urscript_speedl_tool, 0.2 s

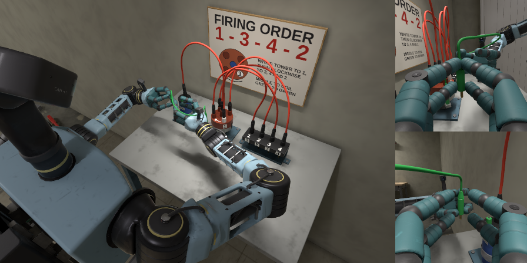R -112 606 728, -60 -22 77, 79 0 62, 16, tips 18 -16 131, 19 17 131, -19 17 131, -19 -17 131. L -156 615 775, 84 -25 -48, -48 7 -87, 0, tips 19 7 131, 19 -7 130, -19 -12 131, -19 12 131. Base. Camera 799, -5 72 69, 100 7 0

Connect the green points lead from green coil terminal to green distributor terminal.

speedl(in_tool([0.008, -0.009, 0.036, 0.21, 0.01, 0.05]), a=5) # right
rq_move(218) # right
set_thumb([0.000, 0.000, 0.000]) # right
set_index([0.000, 0.000, 0.000]) # right
set_middle([0.000, 0.000, 0.000]) # right
set_ring([0.000, 0.000, 0.000]) # right
speedl(in_tool([-0.001, 0.013, 0.000, -0.10, 0.01, 0.00]), a=5) # left
rq_move(255) # left
set_thumb([0.000, 0.000, 0.000]) # left
set_index([0.000, 0.000, 0.000]) # left
set_middle([0.000, 0.000, 0.000]) # left
set_ring([0.000, 0.000, 0.000]) # left
set_base([0.000, 0.000, 0.00])
